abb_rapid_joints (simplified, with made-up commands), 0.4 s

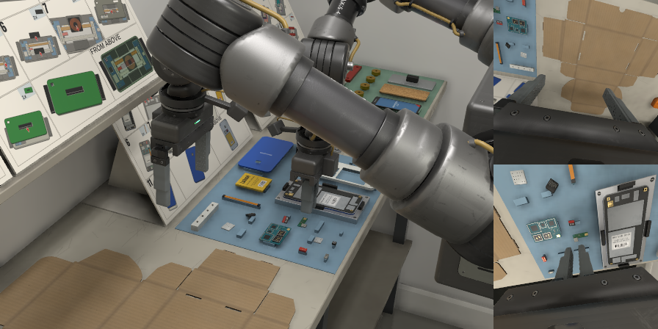R joints 106 15 -120 121 -60 0 10, 424 -128 54, 1 0 -100, 4 -100 0, 12. L joints 120 17 -114 96 -73 27 167, 537 147 215, 0 0 -100, 0 100 0, 110. Torso joints 703. Base. Camera 18 1048 823, 36 -79 -49, -90 -43 4
T_ROB_R: MoveAbsJ [106.1,15.2,-120.0,121.1,-60.3,0.5,9.8], v10, fine, tool0;
T_ROB_R: g_MoveTo 12.2;
T_ROB_L: MoveAbsJ [120.0,16.8,-113.8,96.0,-72.6,26.9,167.3], v10, fine, tool0;
T_ROB_L: g_MoveTo 110.0;
Set_torso [702.7];
Set_base [0.0,0.0,0.0];

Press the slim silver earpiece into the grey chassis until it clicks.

T_ROB_R: MoveAbsJ [103.6,2.6,-115.3,125.4,-61.9,-2.6,27.0], v300, fine, tool0;
T_ROB_R: g_MoveTo 17.2;
T_ROB_L: MoveAbsJ [119.9,16.7,-113.8,95.8,-72.6,27.0,167.3], v10, fine, tool0;
